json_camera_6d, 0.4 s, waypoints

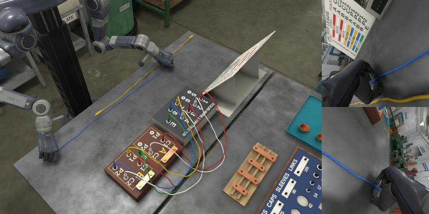R -502 230 1176, -35 76 54, 58 63 -52, 4, tips 16 33 106, 18 61 107, 6 44 74, -10 40 66, -21 39 59. L 37 -240 1546, 19 25 95, -91 -31 27, 3, tips 17 -34 106, 18 -61 107, 6 -44 74, -10 -40 66, -21 -39 59. Base. Camera 1058, -1 -62 -78
{"right": {"position": [-0.502, 0.230, 1.176], "rotation": [0.738, -0.135, 0.661, 0.579, 0.631, -0.517], "gripper": 0.004, "thumb": [0.016, 0.033, 0.106], "index": [0.018, 0.061, 0.107], "middle": [0.006, 0.044, 0.074], "ring": [-0.010, 0.040, 0.066], "little": [-0.021, 0.039, 0.059]}, "left": {"position": [0.037, -0.240, 1.546], "rotation": [-0.365, 0.916, -0.167, -0.911, -0.314, 0.269], "gripper": 0.003, "thumb": [0.017, -0.034, 0.106], "index": [0.018, -0.061, 0.107], "middle": [0.006, -0.044, 0.074], "ring": [-0.010, -0.040, 0.066], "little": [-0.021, -0.039, 0.059]}, "base": [0.000, 0.000, 0.000]}

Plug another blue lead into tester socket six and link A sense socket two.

{"right": {"position": [-0.502, 0.231, 1.179], "rotation": [0.736, -0.137, 0.663, 0.579, 0.636, -0.511], "gripper": 0.000, "thumb": [0.018, 0.039, 0.103], "index": [0.019, 0.053, 0.104], "middle": [0.006, 0.044, 0.073], "ring": [-0.010, 0.040, 0.065], "little": [-0.021, 0.039, 0.058]}, "left": {"position": [0.036, -0.238, 1.548], "rotation": [-0.368, 0.915, -0.165, -0.911, -0.318, 0.264], "gripper": 0.000, "thumb": [0.019, -0.043, 0.101], "index": [0.020, -0.051, 0.102], "middle": [0.006, -0.044, 0.071], "ring": [-0.010, -0.040, 0.064], "little": [-0.021, -0.039, 0.057]}, "base": [0.000, 0.000, 0.000]}
